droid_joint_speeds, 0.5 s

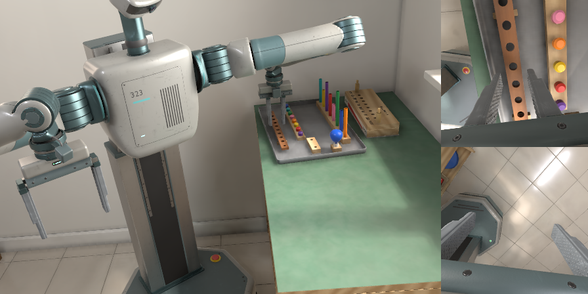R joints 101 68 -77 132 -70 105 -114, 413 -344 288, 0 0 -100, 0 -100 0, 128. L joints 103 59 103 138 104 69 -47, -39 552 54, 0 0 -100, 47 88 0, 42. Torso joints 671. Base. Camera 1252 -414 833, -78 42 -48, 52 84 -12

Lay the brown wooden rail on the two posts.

[0.00, 0.00, 0.00, 0.00, 0.00, 0.00, 0.00, 0.00, -0.01, 0.06, 0.20, -0.04, 0.16, -0.13, -0.06, 0.67, 0.000, 0.000, 0.000, 0.000]
